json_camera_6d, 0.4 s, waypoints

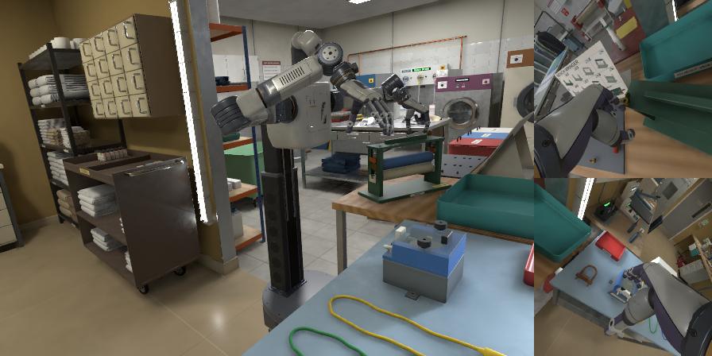R 279 -133 881, 8 96 26, 74 11 -67, 96, tips 15 -12 123, 21 106 124, 4 106 125, -13 107 122, -28 104 102. L 644 -203 1368, 8 96 26, -92 -3 39, 25, tips 15 -18 125, 16 -72 125, 6 -43 74, -10 -40 66, -22 -39 60. Base. Camera 444, -8 -96 -26
{"right": {"position": [0.279, -0.133, 0.881], "rotation": [0.670, -0.245, 0.701, 0.738, 0.112, -0.666], "gripper": 0.096, "thumb": [0.015, -0.012, 0.123], "index": [0.021, 0.106, 0.124], "middle": [0.004, 0.106, 0.125], "ring": [-0.013, 0.107, 0.122], "little": [-0.028, 0.104, 0.102]}, "left": {"position": [0.644, -0.203, 1.368], "rotation": [-0.385, 0.272, -0.882, -0.919, -0.026, 0.393], "gripper": 0.025, "thumb": [0.015, -0.018, 0.125], "index": [0.016, -0.072, 0.125], "middle": [0.006, -0.043, 0.074], "ring": [-0.010, -0.040, 0.066], "little": [-0.022, -0.039, 0.060]}, "base": [0.000, 0.000, 0.000]}

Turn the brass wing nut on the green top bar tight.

{"right": {"position": [0.280, -0.133, 0.881], "rotation": [0.670, -0.243, 0.702, 0.738, 0.112, -0.666], "gripper": 0.096, "thumb": [0.015, -0.012, 0.123], "index": [0.021, 0.106, 0.124], "middle": [0.004, 0.106, 0.125], "ring": [-0.013, 0.107, 0.122], "little": [-0.028, 0.104, 0.102]}, "left": {"position": [0.673, -0.199, 1.347], "rotation": [-0.380, 0.273, -0.884, -0.921, -0.026, 0.388], "gripper": 0.025, "thumb": [0.015, -0.018, 0.125], "index": [0.014, -0.074, 0.125], "middle": [0.006, -0.044, 0.074], "ring": [-0.010, -0.040, 0.066], "little": [-0.021, -0.039, 0.060]}, "base": [0.000, 0.000, 0.001]}
